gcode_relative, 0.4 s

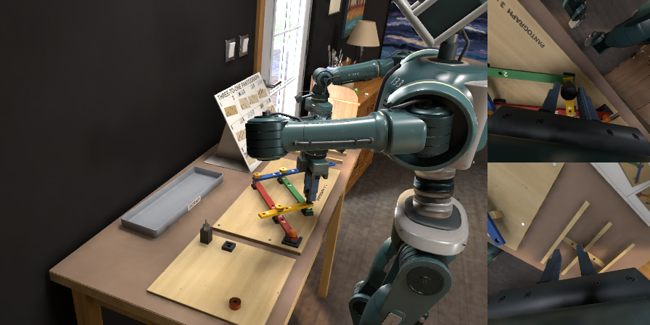R 389 -400 98, 0 0 -100, 76 -65 0, 30. L 294 44 73, 0 0 -100, -55 83 1, 32. Base. Camera 102 1058 642, 33 -84 -43, -92 -39 4

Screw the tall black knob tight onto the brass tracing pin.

T2 G91 G1 X0.4 Y-0.6 Z0.0 A0.0 B0.3 C-45.6 S20.0
